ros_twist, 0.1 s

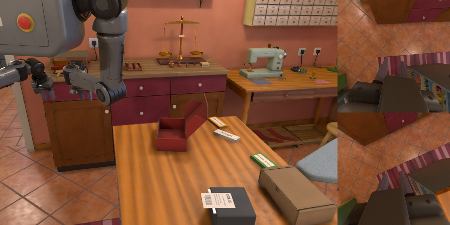R 459 56 103, 42 5 -91, 11 -99 0, 32. L 437 255 102, 42 4 -90, 11 -99 0, 32. Base. Camera -781 -533 624, 90 11 -42, 13 -99 2

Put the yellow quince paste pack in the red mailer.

right_twist: {linear: {x: 0.017, y: -0.090, z: -0.003}, angular: {x: -0.06, y: 0.06, z: 0.04}}
right_gripper: {position: 0.032}
left_twist: {linear: {x: 0.000, y: 0.000, z: 0.000}, angular: {x: 0.00, y: 0.00, z: 0.00}}
left_gripper: {position: 0.032}
cmd_vel: {linear: {x: 0.000, y: 0.000}, angular: {z: 0.00}}
